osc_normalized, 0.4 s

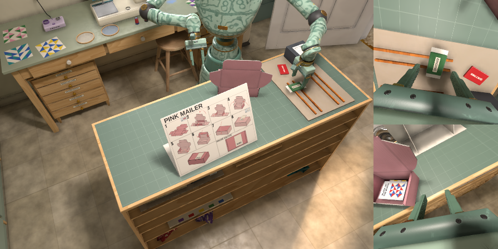R 481 -72 130, 61 27 -74, 40 -92 -1, 45. L 441 465 82, -1 0 -100, -81 -59 1, 76. Base. Camera 1644 225 1220, -56 -18 -81, -26 96 -4

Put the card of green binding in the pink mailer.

[0.000, 0.000, 0.000, 0.000, 0.000, 0.000, 0.18, -0.002, -0.002, -0.266, 0.003, -0.001, -0.014, -0.39, 0.000, 0.000, 0.000]
